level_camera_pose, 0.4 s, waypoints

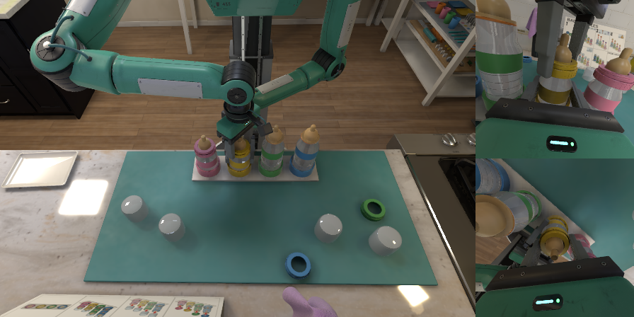R -7 555 455, -1 100 0, -66 0 -75, 58. L -7 600 450, -2 3 -100, -100 -1 2, 58. Base. Camera 668, -2 80 60, 100 2 0
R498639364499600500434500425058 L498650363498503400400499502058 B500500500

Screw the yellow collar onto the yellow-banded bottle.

R499639364500600500400500499053 L498650363498503400400499502050
